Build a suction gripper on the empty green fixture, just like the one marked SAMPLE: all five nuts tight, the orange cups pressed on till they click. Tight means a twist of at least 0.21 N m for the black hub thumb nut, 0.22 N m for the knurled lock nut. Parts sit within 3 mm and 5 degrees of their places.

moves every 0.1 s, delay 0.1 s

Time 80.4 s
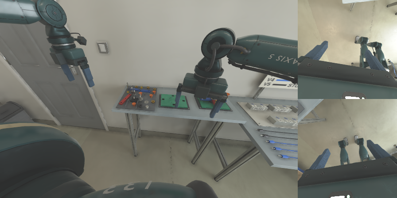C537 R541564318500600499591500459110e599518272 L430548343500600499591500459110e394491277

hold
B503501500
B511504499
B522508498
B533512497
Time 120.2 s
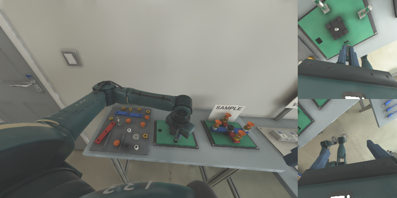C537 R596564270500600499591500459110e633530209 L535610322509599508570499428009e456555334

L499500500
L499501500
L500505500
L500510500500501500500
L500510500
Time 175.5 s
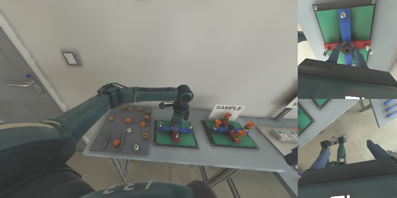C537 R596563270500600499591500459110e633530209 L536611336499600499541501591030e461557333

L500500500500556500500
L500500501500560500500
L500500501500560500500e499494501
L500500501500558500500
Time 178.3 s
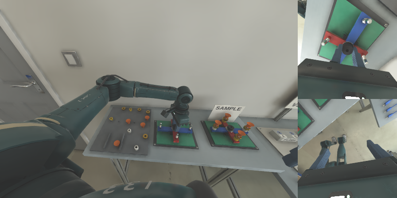C537 R596564270500600499591500459110e633530209 L536613336499600499479501598029e462549335

L500500500500475500511e498496501
L500500500500450500500
L500500500500443500500
L500500500500442500500
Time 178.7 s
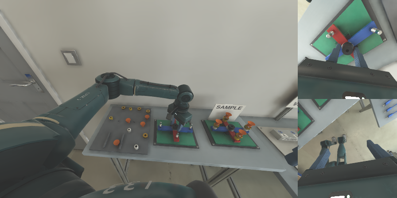C537 R596563270499600499591500459110e633530209 L536611336500600499436501577040e461547335

L500500500500441500500e500500500
L500500500500441500500
L500500500500441500500
L500500500499441500500
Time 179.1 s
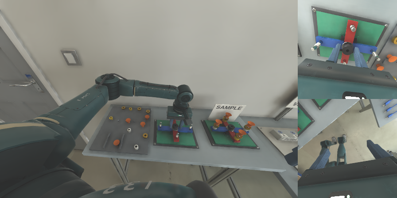C537 R596563270500600499591500459110e633530209 L536611336500600499401500488040e461549335

L500500500500441500500e500503499
L500500500500441500500
L500500500500442500500e500501500
L500501500500440501500
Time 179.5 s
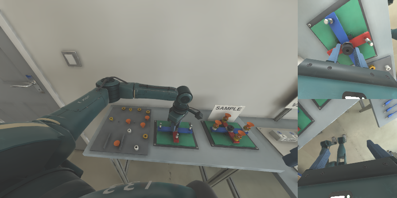C537 R596564270500600499591500459110e633530209 L536613336500600499438499422040e461551335

L500499500500440500500
L500499500500441500500e499501500
L500500500499442500500
L500500500499441500500
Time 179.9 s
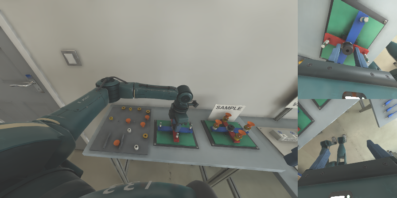C537 R596563270500600499591500459110e633530209 L536611336500600499533499406040e461551334

L500501500500440500500
L500500500500441500500e500503499
L500500500500441500500
L500500500500440500500
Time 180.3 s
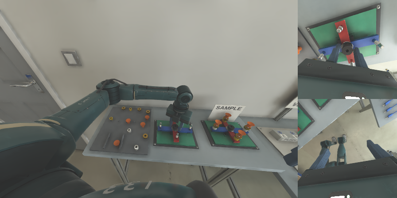C537 R596564270500600499591500459110e633530209 L536612337500600499590499457040e461554334

L500501500499441500500e501503500
L500500500500442500500
L500500500500441501500
L500500500500441500500
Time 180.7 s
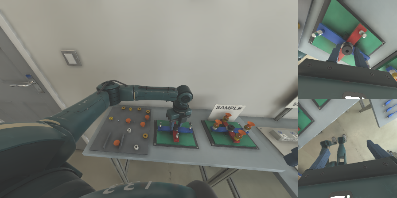C537 R596563270500600499591500459110e633530209 L536612337499600499584501554040e461556334

L500500500500440500500e500505499
L500500500500449500460
L500500500500491500500
L500500500500536500500
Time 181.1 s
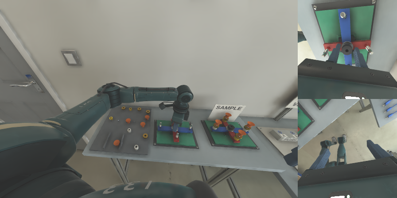C537 R596563270500600499591500459110e633530209 L536612337500600499541501591040e461557333

L500500500500556500500e500491502
L500500500500558500500
L500500500500559500500
L500500500500559499500
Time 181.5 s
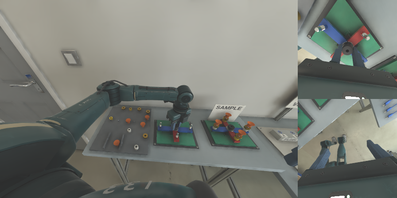C537 R596563270500600499591500459110e633530209 L536612336499600499596501528029e461555334

L500500500500560499500
L500500500500558500500e500493501
L500500500500559500500
L501500501500560500500
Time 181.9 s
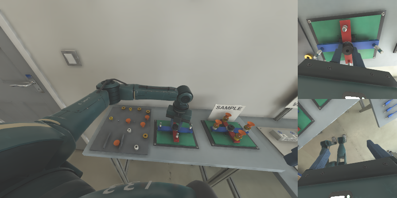C537 R596564270500600499591500459110e633530209 L535612336500600499582500443029e461553334

L501500501500560500500
L500500500500559499500e499495501
L500500500500559499500
L501500500500559500500
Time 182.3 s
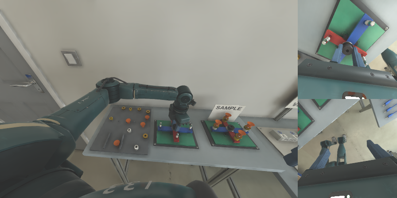C537 R596564270500600499591500459110e633530209 L535612336500600499506499400029e461551334

L501500500500559500500
L500500500500559499500e500495501
L500500500500559500500
L500500500500560500500
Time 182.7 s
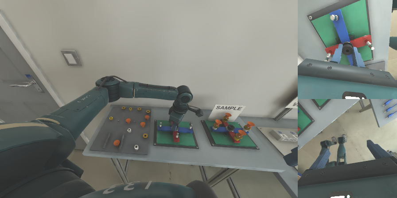C537 R596563270500600499591500459110e633530209 L536612336500600499425499433029e461550335

L500500500500558500500
L500500500500558500500
L500500500500559500500e501496500
L500500500500559500500
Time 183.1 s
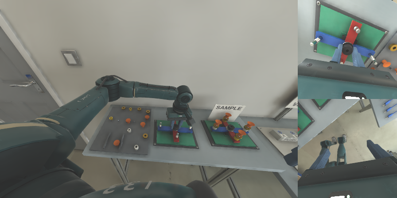C537 R596563270500600499591500459110e633530209 L536612336500600499400500505029e461550335

L500500500500559500500
L500500500500559500500
L500500500500559500500e501495501
L500500500500556500500
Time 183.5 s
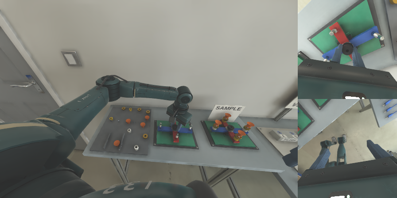C537 R596564270500600499591500459110e633530209 L536613336500600499441501581029e461549335

L500500500500535500500
hold
L500500500500502500500
hold
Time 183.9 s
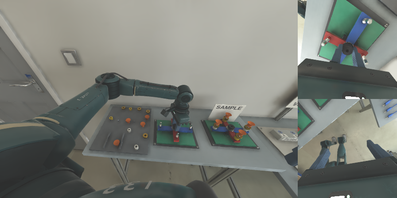C537 R596563270500600499591500459110e633530209 L536612336499600499480501598029e461547335

hold
L500500500500475500511
L500500500500450500500
L500500500500441500500e499499500
L500499500500440500500
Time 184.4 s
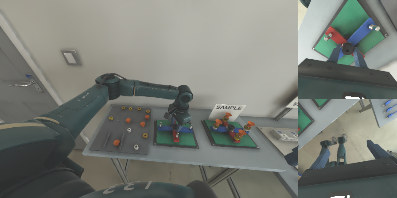C537 R596563270500600499591500459110e633530209 L536612336500600499446501584040e461548335

L500499500500441500500
L500501500500441500500
L500500501500442501500e500500500
L500500500499440501500
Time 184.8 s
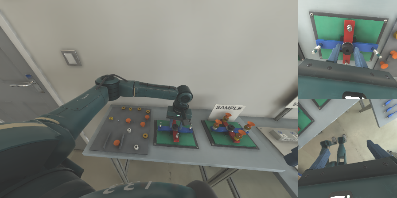C537 R596563270500600499591500459110e633530209 L536612336500600499400500499040e461549335

L500500500500440500500
L500500500500441500500
L500500500500441500500e500503499
L500500500500441500500
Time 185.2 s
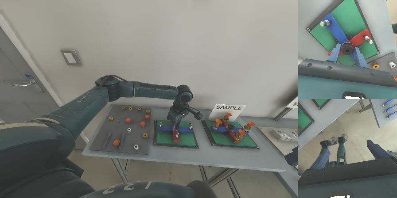C537 R596563270500600499591500459110e633529209 L536611337500600499438499421040e461550335

L500500500500440500500e500501500
L500501500499441501500
L500500500500442500500
L500500500500441500500e500504499
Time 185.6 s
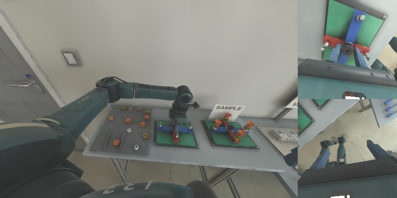C537 R596563270500600499591500459110e633530209 L536612337500600499523499403040e461552334

L500500500500440500500
L500500500500442500500e500501500
L500501500500441500500
L500499500500441500500
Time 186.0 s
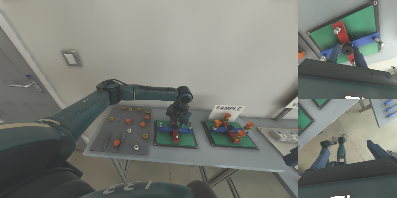C537 R596564270500600499591500459110e633530209 L536612337500600499590500457040e461553334

L500500500499441500500
L500500500499442500500e500505499
L500500500500441500500
L500500500500441500500e500504499
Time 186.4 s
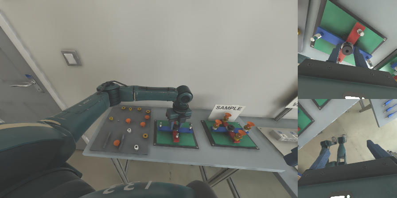C537 R596564270500600499591500459110e633530209 L536612337500600499590501544040e461556334

L500500499500441500500
L500500500500449501460
L500500500500491500500
L500500500500535500500e500493502
